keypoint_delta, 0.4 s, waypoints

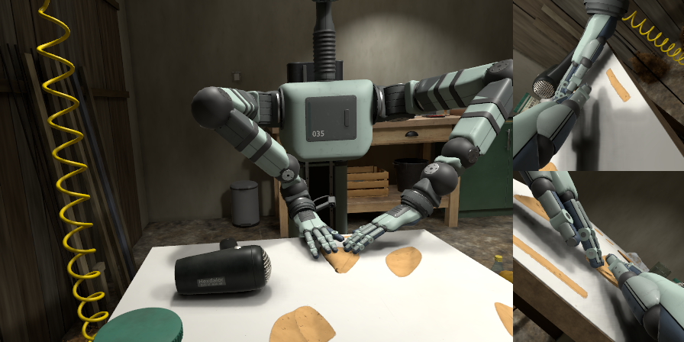R 131 340 724, 21 91 -37, 0 -38 -93, 29, tips 47 87 62, 24 122 79, 9 135 77, -15 123 81. L 245 329 710, -18 98 -7, 94 20 26, 25, tips 46 -87 63, 22 -121 81, 2 -129 85, -15 -122 82. Camera 1064, -1 19 98, 100 5 0

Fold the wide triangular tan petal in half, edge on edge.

R499522496501497497500510520t501500500i498498504m489486516r500499500 L500507498493498500522506508t500500500i500500499m501516514r501501501
